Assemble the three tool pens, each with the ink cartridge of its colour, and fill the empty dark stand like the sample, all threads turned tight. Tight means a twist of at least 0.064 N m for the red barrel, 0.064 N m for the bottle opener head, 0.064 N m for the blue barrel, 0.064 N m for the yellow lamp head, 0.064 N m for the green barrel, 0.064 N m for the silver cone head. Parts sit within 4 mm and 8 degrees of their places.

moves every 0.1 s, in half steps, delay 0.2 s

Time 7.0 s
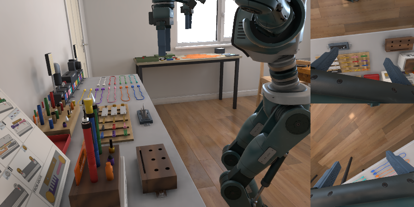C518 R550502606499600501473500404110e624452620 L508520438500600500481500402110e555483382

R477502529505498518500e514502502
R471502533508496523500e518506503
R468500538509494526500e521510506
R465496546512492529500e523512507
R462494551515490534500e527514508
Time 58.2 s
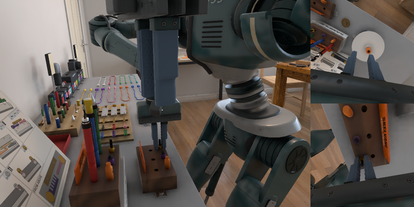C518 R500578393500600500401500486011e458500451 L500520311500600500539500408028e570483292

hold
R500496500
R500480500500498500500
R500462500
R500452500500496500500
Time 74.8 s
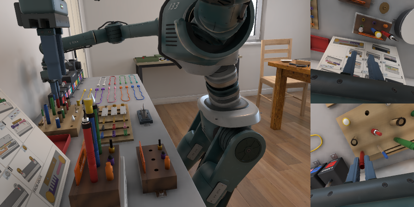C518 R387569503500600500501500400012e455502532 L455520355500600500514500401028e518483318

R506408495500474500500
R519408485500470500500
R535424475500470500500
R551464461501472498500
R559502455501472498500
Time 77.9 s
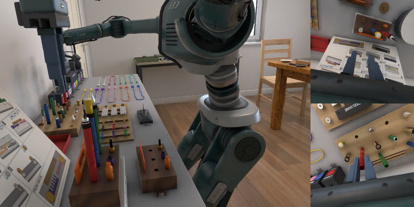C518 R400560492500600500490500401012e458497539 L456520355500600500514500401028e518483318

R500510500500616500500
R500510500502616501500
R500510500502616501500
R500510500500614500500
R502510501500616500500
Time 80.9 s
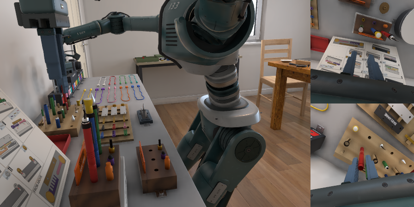C518 R400560492500600500585500447022e457492538 L455520355500600500514500401028e519482318

R499500502499382498500
R500500500498378499500
R502500501498378499500e501500502
R502500501500380500500
R500500500500380500500
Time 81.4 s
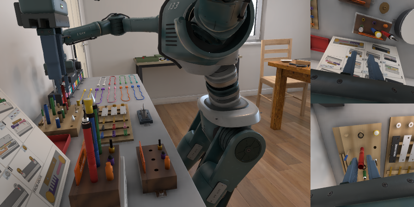C518 R400560492500600500590500543022e458494538 L455520355500600500514500401028e519482318

R498500499498380499500
R500500500498380499500
R500500500498380499500
R500500500500378500500e497500497
R500500500500380500500
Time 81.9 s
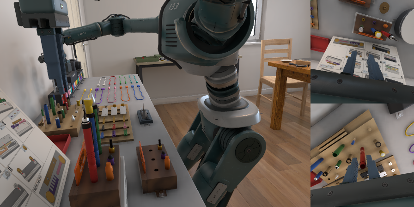C518 R400560492500600500502500600022e458495539 L455520355500600500514500401028e519482318

R501500498498380499500
R500502500499380498500
R500500500501380498500
R500500500500380500500
R500500500498380499500
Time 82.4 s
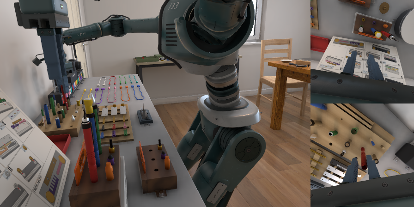C518 R400560492500600500411500546022e458495539 L455520355500600500514500401028e519482318

R500500500498380499500e500496500
R500500500498380499500
R500500500500380500500
R500502500501380498500
R500500500501380498500
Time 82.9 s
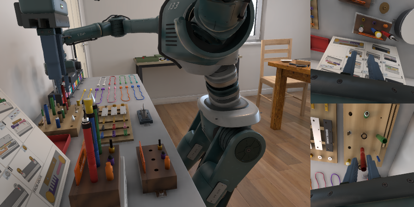C518 R400560492500600500420500440022e458495539 L455520355500600500514500401028e519482318

R500500500498380499500
R500500500498380499500
R500500500498386499478
R500500500500428500500
hold
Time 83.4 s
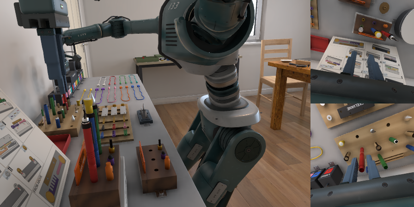C518 R400560492500600500518500402022e458497539 L455520355500600500514500401028e519482318

hold
R500502500501504498500
R500506500501520498500
R500510500500542500500
R500510500500574500500e498498499
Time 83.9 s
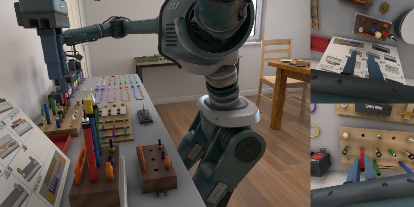C518 R400560492500600500547500412012e458497539 L455520355500600500514500401028e519482318

R500510500500602500500e500498500
R500510500502614501500e502500501
R500510500502618501500
R500510500500618500500
R500510500500618500500
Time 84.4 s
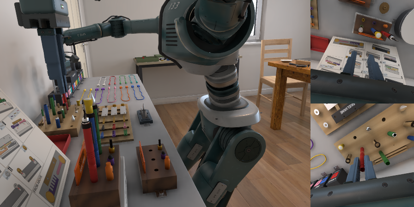C518 R400560492500600500477500403012e458496539 L456520355500600500514500401028e519482318

R502510501499618502500
R502510501499618502500e501496502 Le500500500
R500510500500618500500
R500510500500618500500
R500510500499618502500
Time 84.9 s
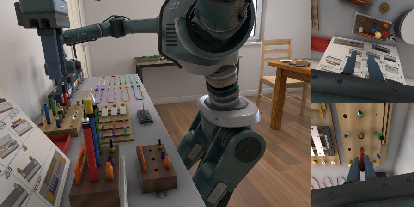C518 R400560492500600500401500485012e457495539 L456520355500600500514500401028e519482318

R500510500499618502500
R500510500500618500500
R500510500500618500500
R500510500499620502500
R500510500499620502500e500496500 Le500500500
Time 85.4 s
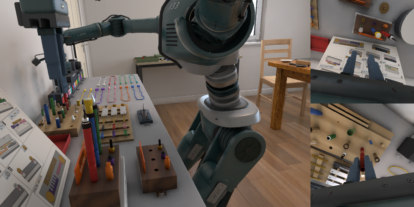C518 R400560492500600500431500573012e457495538 L456520355500600500514500401028e519482318

R500510500501618502500
R500510500502618501500
R500510500500618500500
R500512500499618502500
R500512500502618501500
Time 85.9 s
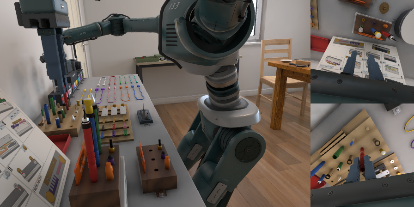C518 R400561492500600500532500595012e457494538 L456520355500600500514500401028e519482318

R500512500500618500500
R500512500500618500500e499494498
R500512500500618500500
R500512500500620500500
R500512500500612500500
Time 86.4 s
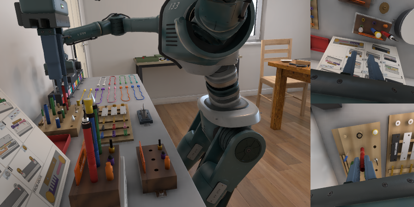C518 R400561492500600500599500516012e457493538 L456520355500600500514500401028e519482318

R500512500500570500500
R500512500500526500500
hold
hold
R500506500500500500510
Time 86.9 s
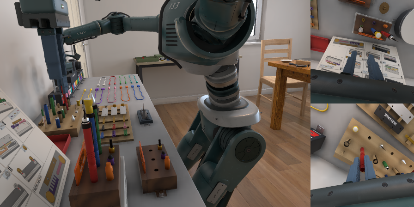C518 R400561492500600500584500445012e457492538 L456520355500600500514500401028e519482318

R500502500500492500500
R500502500498452499500
R500500500498408499500
R500500500498384499500
R500500500500380500500
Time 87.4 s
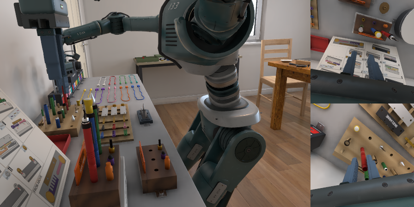C518 R400561492500600500591500458022e457492538 L455520355500600500514500401028e519482318

R499500502500380500500
R500500500499380498500
R500500500499380498500
R499500498500380500500
R500500500500380500500e499496498
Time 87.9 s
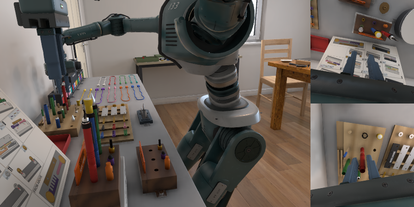C518 R400561492500600500579500561022e458494539 L455520355500600500514500401028e519482318

R500500500498380499500
R500498500498380499500
R500500500498380499500
R500502500498380499500
R500500500500380500500
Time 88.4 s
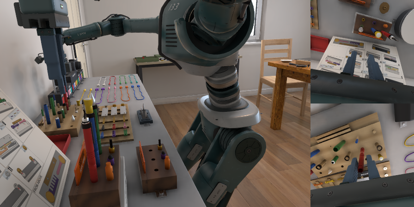C518 R400560492500600500480500598022e458495539 L455520355500600500514500401028e519482318

R500500500500380500500
R500500500499378498500
R500502500499380498500e499500498
R500502500500380500500
R500500500500380500500
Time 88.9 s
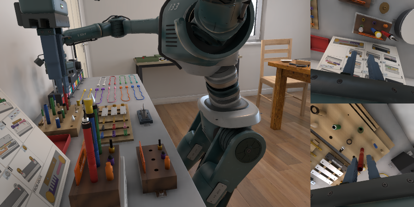C518 R400561492500600500403500525022e458496539 L455520355500600500514500401028e519482318

R500500500498380499500
R500500500499378498500
R500500500498378499500
R501500498498380499500
R500500500500380500500e498498499
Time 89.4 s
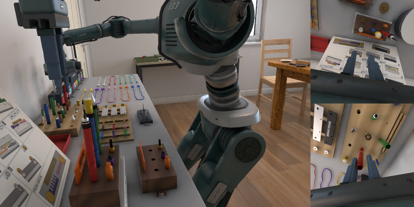C518 R400561492500600500435500424022e458497539 L455520355500600500514500401028e519482318

R500500500500380500500
R500500500500388500478
R500500500501430498500
R500500500501474498500
R500500500500496500500
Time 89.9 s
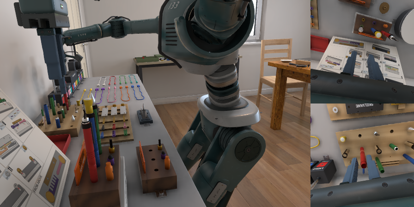C518 R400561492500600500537500407019e458497539 L455520355500600500514500401028e519482318

R500502500500504500500
R500506500500520500500
R500510500500542500500
R500510500500574500500
R500510500500602500500
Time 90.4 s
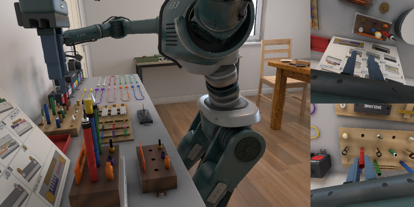C518 R400561492500600500542500409012e458497539 L455520355500600500514500401028e519482318

R500510500500616500500e499498502
R500510500499618502500e500496500
R500510500501618502500e500496500
R500510500500618500500
R500510500500618500500
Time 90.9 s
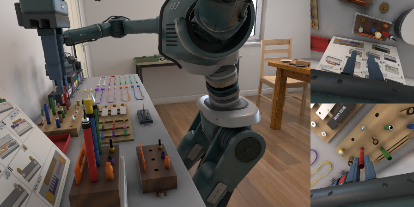C518 R400561492500600500456500410012e458496539 L456520355500600500514500401028e519482318

R501510498500618500500
R501510498501618502500
R501510498499618502500
R500510500499618502500
R500512500500620500500
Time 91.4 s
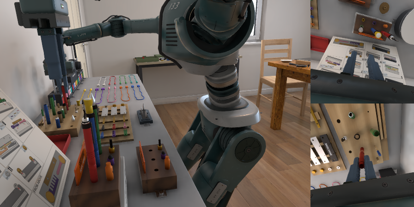C518 R400561492500600501400500496012e457496539 L456520355500600500514500401028e519482318

R498512499500620500500
R500512500499618502500e500496500
R500512500499618502500
R500512500499618502500
R498512499500618500500
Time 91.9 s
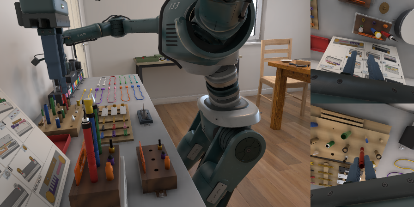C518 R400561492500600500459500591012e458495539 L456520355500600500514500401028e519482318

R498512499500618500500
R500512500500620500500
R500512500501620502500
R500512500500618500500
R499512502500618500500e499496498
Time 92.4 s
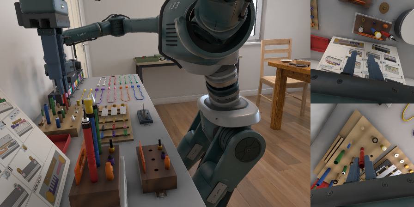C518 R400561492500600500552500585012e457495538 L456520355500600500514500401028e519482318

R499512502500618500500
R500512500500618500500
R502512501499618502500
R502512501499610502500
R500512500500572500500
